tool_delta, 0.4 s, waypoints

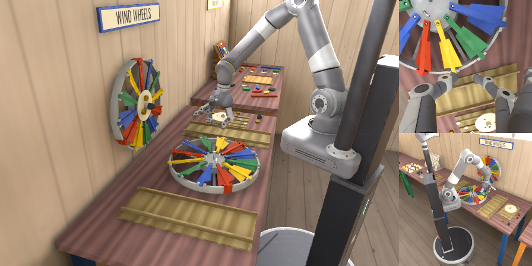R 106 592 1263, -9 100 -3, -82 -5 56, 34, tips 0 -30 176, 30 124 157, 0 28 178, -30 124 157. Base. Camera 1520, 1 46 89, 100 -2 0

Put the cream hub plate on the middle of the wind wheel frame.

R367563493502495519500t500500500i500500500m500499500r500499501 B500500500
